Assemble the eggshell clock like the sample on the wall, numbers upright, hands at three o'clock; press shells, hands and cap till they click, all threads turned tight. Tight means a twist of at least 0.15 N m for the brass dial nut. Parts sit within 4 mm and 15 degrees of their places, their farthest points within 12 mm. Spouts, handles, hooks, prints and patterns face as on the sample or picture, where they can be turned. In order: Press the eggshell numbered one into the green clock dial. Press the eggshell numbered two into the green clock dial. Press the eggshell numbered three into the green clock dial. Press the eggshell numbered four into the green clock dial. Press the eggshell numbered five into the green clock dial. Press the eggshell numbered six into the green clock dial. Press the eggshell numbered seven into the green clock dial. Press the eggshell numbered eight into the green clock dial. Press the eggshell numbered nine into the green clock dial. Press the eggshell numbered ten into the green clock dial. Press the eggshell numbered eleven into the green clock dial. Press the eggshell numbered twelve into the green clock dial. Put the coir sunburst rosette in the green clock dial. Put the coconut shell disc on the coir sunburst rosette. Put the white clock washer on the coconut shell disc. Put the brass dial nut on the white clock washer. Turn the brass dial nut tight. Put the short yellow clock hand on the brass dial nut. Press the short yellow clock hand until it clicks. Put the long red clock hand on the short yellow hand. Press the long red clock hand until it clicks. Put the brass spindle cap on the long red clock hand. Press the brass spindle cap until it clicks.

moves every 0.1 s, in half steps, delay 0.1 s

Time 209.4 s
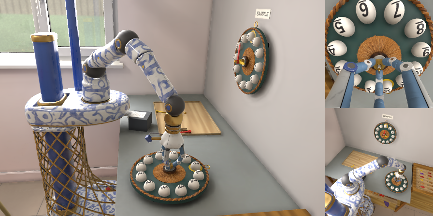C522 R510648459497600500551502586020t500483646i516509646m485510645e466537506

R498502502502608500500
R498502502502608500500
R498500504502606500500
R498502504502608500500
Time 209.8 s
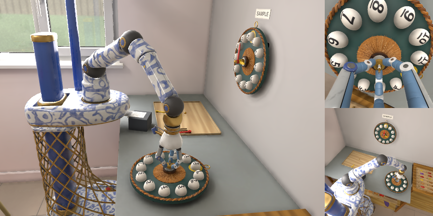C522 R509648459498600503598501520019t500483646i516509646m484509645e469537509

R500502504502608500500
R500502504502608500500
R500502504502608502500
R500502504502608502500
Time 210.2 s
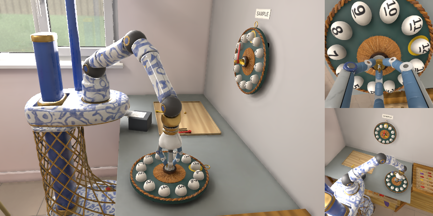C522 R509648460501600504575501433019t500483646i516509646m485509645e474538514

R502502506500608500500
R502502504500608500500
R502502504502608500500
R502502504502608500500
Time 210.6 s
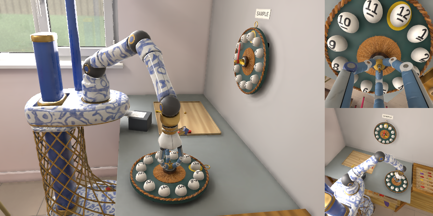C522 R509648460503600502512502401019t500484646i516509646m485510645e477538517

R502502504500606500500
R502502504500608500500
R502502502502608500500
R502502502502606500500
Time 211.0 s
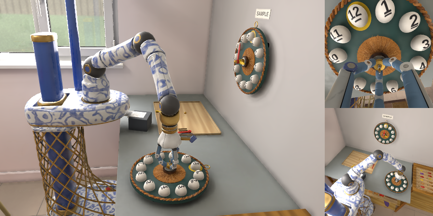C522 R510648460504600499427502432019t500484646i516509646m485510645e483541524

R502504502500608500500
R502502502500608500500
R502502502502608500500
R502502502502600500500
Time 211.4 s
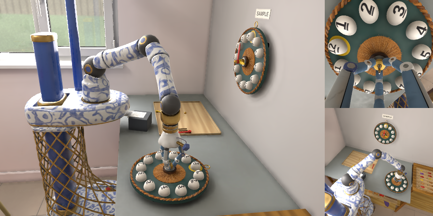C522 R510648460503600497400502497019t500483646i516509646m485510645e486543528

R502502502500562502500t501524486m528480478
hold
R500502502500502500500
hold
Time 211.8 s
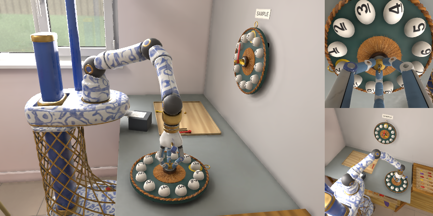C522 R510648459500600496410502544019t500483646i516509646m485509645e489547531

Rt501519490i475486484m522485485
Rt500507497i491495496m508495496
Rt500499500i501500500m500501500
Rt500499500i501500500m499501500
Rt500499500i501500500m499500500
Rt500498500i501501500m498500500
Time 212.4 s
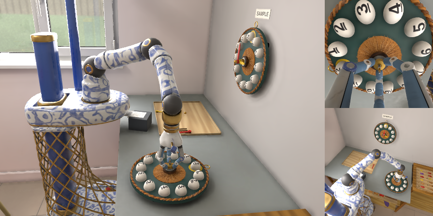C522 R510648460501600496410502544024t500481646i519510647m483511646e489547531

Rt500497500i502501500m497501500
Rt500497499i502501499
Ri501501499m499501500
Rt500498500m499500500
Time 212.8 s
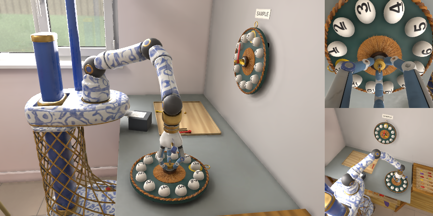C522 R510648460500600496410502544029t500478646i521511646m481511646e489547531

R500500500500492500500i500501500m499500500
R500500500500456500500m498501501
R500500498500416500500t500499501
R498498498500398498500
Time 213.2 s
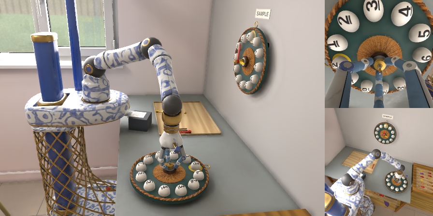C522 R510649460501600497401502512032t500476646i521512646m479512646e487545529

R498498500500396498500t500499500
R500498500500396500500
R500500500498396500500
R500500500500396498500
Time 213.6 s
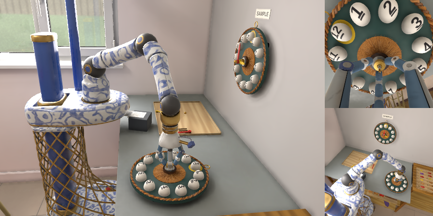C522 R510649460504600499423502437032t500475646i521512646m479512647e482540523

R500498500500396500500
R500498498500396500500e483494479
R500500498500394500500
R500500500500394498500
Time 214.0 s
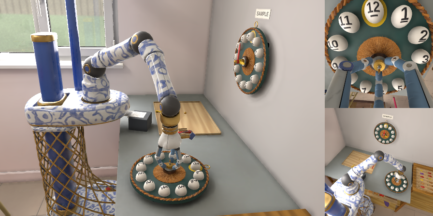C522 R510648460503600502493502400033t500475646i521512646m479512647e478539518

R498500500500396498500
R500498500500396500500
R502498500500396500500
R500500500500396500500
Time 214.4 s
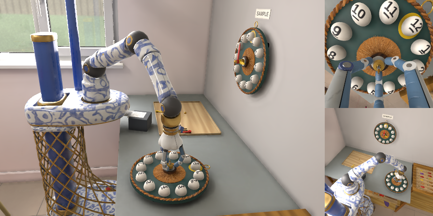C522 R510648460501600504566502425033t500475646i521512646m479512647e473538513

R500500500500396500500
R500500500500396498500
R500500500500396498500
R498498500498396500500
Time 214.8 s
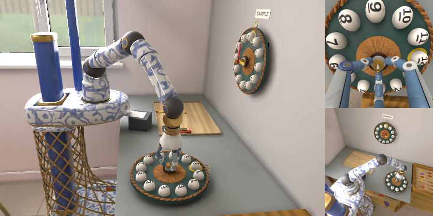C522 R510649460499600504600502496033t500475646i521512646m479512647e470538509

R500500500498396500500
R500500502500396500500
R500500500500396500500
R500500500500396500500
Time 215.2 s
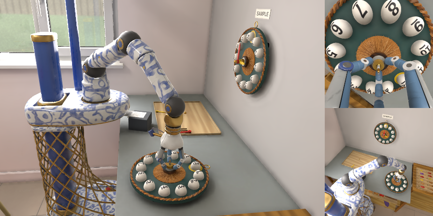C522 R510649460496600501572502569033t500475646i521512646m479512647e466537505

R500500502500396500500
R498500500498396498500
R498500500498404498500
R500498502500442500500
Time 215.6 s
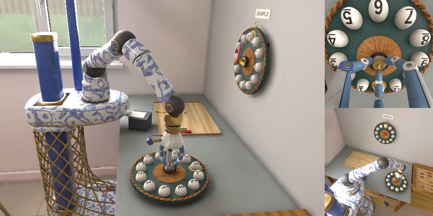C522 R509649460497600498502502600033t500475646i521512646m479512647e462537502

R502498500500480500500
hold
hold
Rt500502500i499499500m503498500
Rt500505500i497498500m504497500
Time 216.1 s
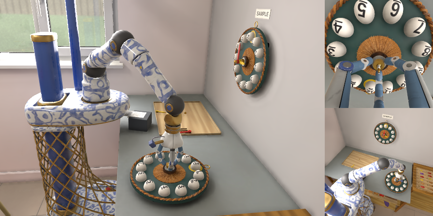C522 R510649460497600498493502600032t500476646i520512646m479512647e461537502

Rm505497500
Rt500505500i497498500
Rt500501500i501500500m501499499
Rt500504498i496497498m506497497
Rt500507497i492495496m510494495
hold
Rt500507497i492495496m510494495
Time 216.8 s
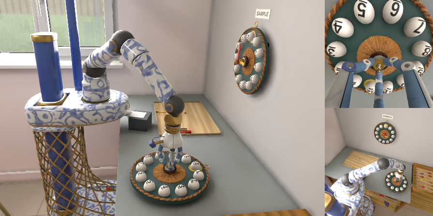C522 R510649460497600498494502600022t500481646i517509645m484509646e461537502

Rt500508497i491495496m510494495
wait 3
R498500500500544500500
R498500500502590500500
R500500500502606502500t500508496i491495496m511493494
R500500502500606502500t500510495i489494494m513492493
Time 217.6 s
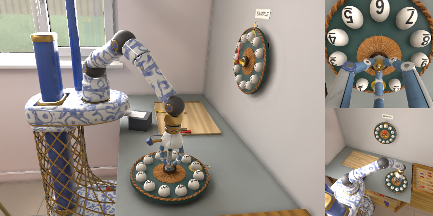C522 R510649460497600499527502596021t500481646i517509645m484509646e463537503

R500500502500606500500t500511495i487493494m514491492
R498498502502606500500t500511495i487493493m515491492e521502519
R498498502502606500500
R500500502500606502500
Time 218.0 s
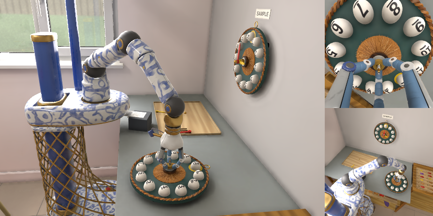C522 R510649460497600503589501546021t500481646i516509645m484509646e468538507

R500500502502606502500
R498498502502606500500
R500498502500606500500
R500500502500606500500
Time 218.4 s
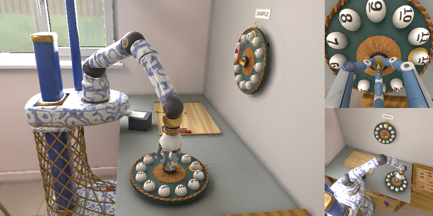C522 R510649459499600504594502467021t500481646i516509645m484509646e471538510

R500498502502606500500
R500498502502606500500
R500500504500606500500
R500500504500606500500m514490492
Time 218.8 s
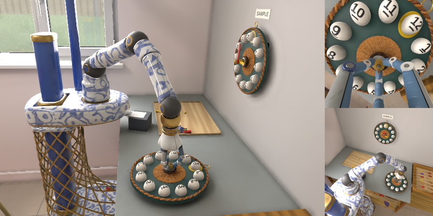C522 R509649459503600503531502405021t500482646i516509645m484509646e476538516

R500498502502606500500
R500498502502606500500
R502500502500606502500
R502500502500604502500
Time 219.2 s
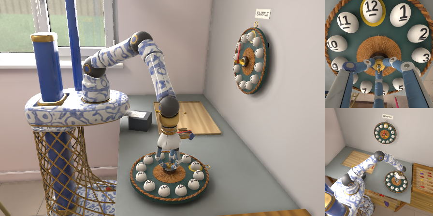C522 R509649460504600501451503413021t500482646i516509645m484509646e480540521

R502498502500606500500
R500500502500606500500
R500500502500606500500
R502500502500606500500
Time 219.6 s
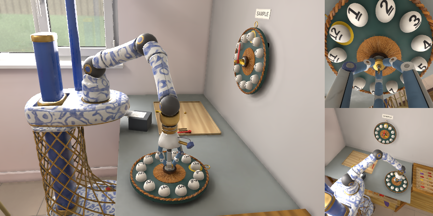C522 R510649460503600498406502466021t500482646i516509645m484509646e484542525

R502500502500606502500e525528527
R500500502500600502500
R500500500500560500500
R500500500500520500500
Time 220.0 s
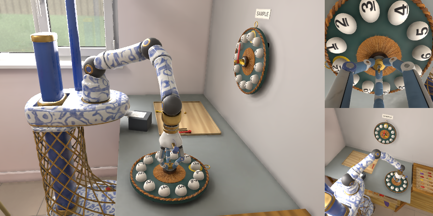C522 R510649460500600496410502544021t500482646i517509645m485509646e489547531

Rt500509496i488495495m511491494
Rt500507496i491496496m508492495
Rt500505497i493497497m506494496
Rt500502499i498499499m502498499
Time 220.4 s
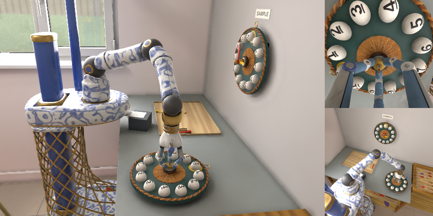C522 R510649460500600496414502551021t500481646i517509645m484509646e489547531

Rt500500501i501500500m500501500
Rt500499500m500501500
Rt500499500i501501500m499501500
Rt500498500i502501500m498501500
Rt500498500
hold
R500498500500492500500t500498500m498501500
R500498500500454500500t500499500m498501500
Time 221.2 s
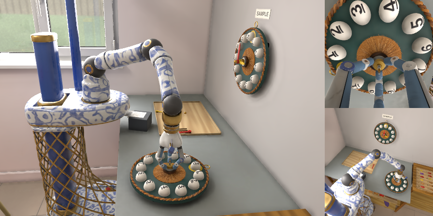C522 R510649460500600496414502551028t500478646i520511646m482511646e489547531

R498500500500414500500t500499500m498501500
R498500500500398498500t500499500i501501500
R500498500500394498500
R500498498500394500500i501501500m499500500e481484479
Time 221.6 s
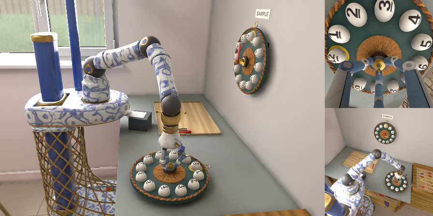C522 R510649460503600497401502489031t500476646i520511646m480512646e485542526

R500500498498394500500i501501501
R500498500500394498500
R498498500500394500500
R500500498500394500500
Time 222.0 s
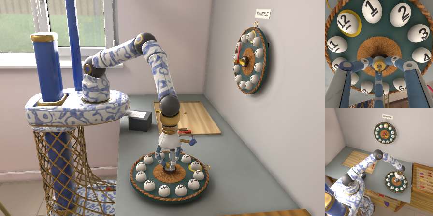C522 R510649460504600500432502426033t500476646i522512646m479512646e481540522

R500500500500394500500
R500498500500394498500
R500498500500394498500
R500500498500394500500
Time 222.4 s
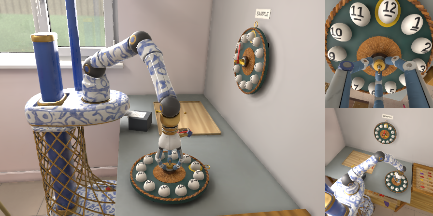C522 R510649460503600503517502402033t500476646i522513647m479512646e475538515

R500500498500394500500
R500500500500394500500
R500498500500394498500
R500498500500394498500
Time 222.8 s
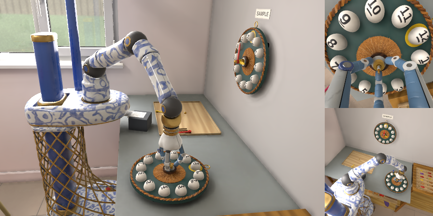C522 R510649460500600505584502445033t500476646i522513647m479512646e471538511

R500500500498394500500
R500500502498394500500
R500500502500394500500
R500500500500394500500e490500490
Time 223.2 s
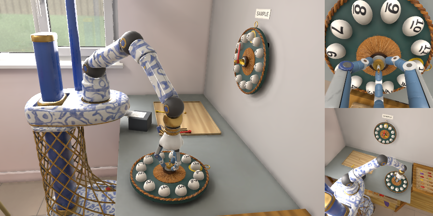C522 R510649460497600503597502524033t500476646i522513647m479512646e468538507

R500500500500394500500
R500500502498394500500
R498500500498396498500
R500500500500394500500
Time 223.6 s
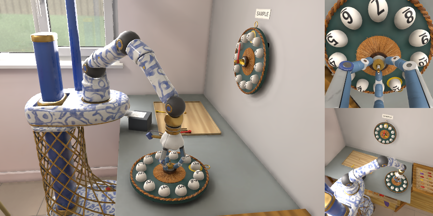C522 R510649460496600500558502582033t500476646i522513647m479512646e466537505

R500498500500402500500
R500500500500438500500
hold
hold
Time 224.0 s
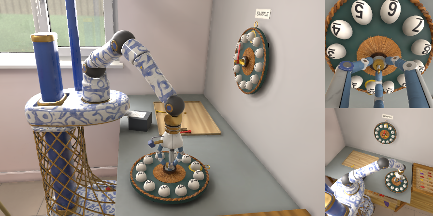C522 R509649460497600498495502600033t500476646i522513647m479512646e462537502

hold
Rt500502500i497498500m502499500
Rt500504500i495497500m504498500
hold
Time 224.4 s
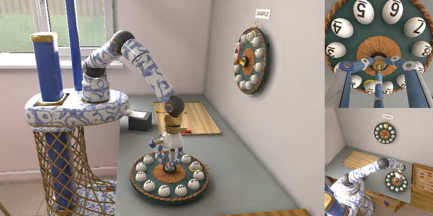C522 R510649460497600498494502600031t500477646i521512647m480512646e462537502

Rt500504500i496498500m504498500
Rt500502500i497498499m503499499
Rt500506497i491495495m508495496
Rt500510495i485492492m514492493
Rt500512494i484491491m515491491
Rt500511495i485491492m515492492
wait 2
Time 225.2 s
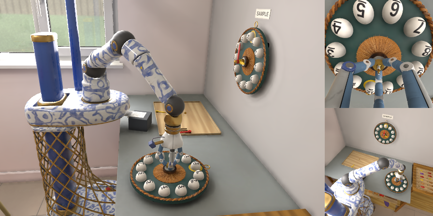C522 R510649460497600498494502600021t500481645i516509646m484509646e462537502

hold
hold
R500496500
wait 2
R500496500500544500500
R500496500500590500500
R500496500500606500500
R498496500500608500500
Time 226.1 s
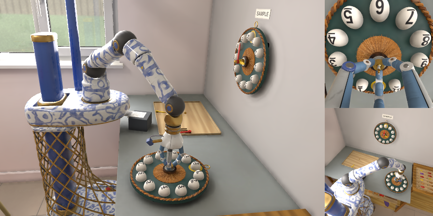C522 R510649460496600500537502593021t500481646i516508646m485510646e465537505

R498496500500608500500i485493492m513491493
R498496500502606500500
R498496500502606500500
R500496502500606502500
